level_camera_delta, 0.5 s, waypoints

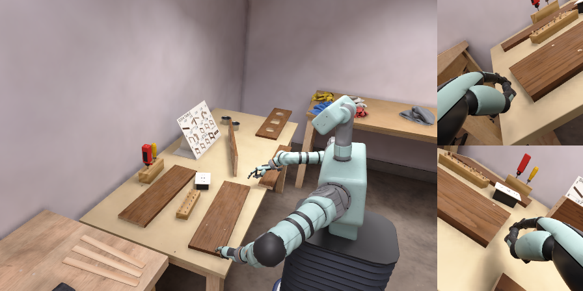R 267 1021 1483, -25 94 -24, -93 -17 31, 0, tips 27 65 79, 24 92 102, 5 34 54. L 74 1022 905, -6 94 35, 93 17 -31, 0, tips 28 -65 80, 24 -92 102, 4 -34 54. Base. Camera 1787, 2 47 88, 100 -4 0

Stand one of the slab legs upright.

R497542490i500501500m500500501 L504541510500500500500t500500500i499500500m500500500 B500500500
